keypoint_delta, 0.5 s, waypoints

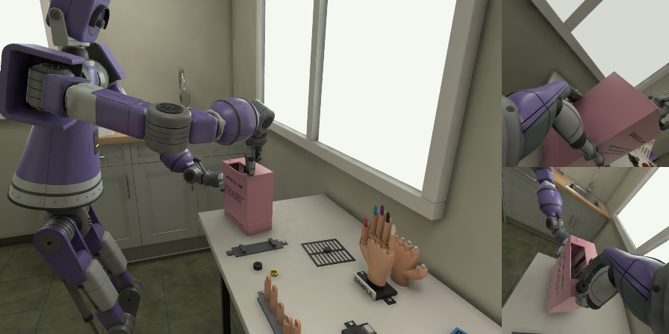R 1 368 1033, 0 100 0, -5 0 100, 30, tips 15 24 125, 24 69 126, 7 69 126, -10 40 65. L -52 493 1191, 47 9 -88, -88 0 -47, 96, tips 15 14 122, 21 -106 124, 4 -99 126, -13 -99 122. Base. Camera 607, 0 33 94, 100 0 0

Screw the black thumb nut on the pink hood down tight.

R499499501522500507479500494t501500500i500500500m500500500r500500501 L500500500508500504492500496t499477504i500518505m500511500r500504500 B500500500
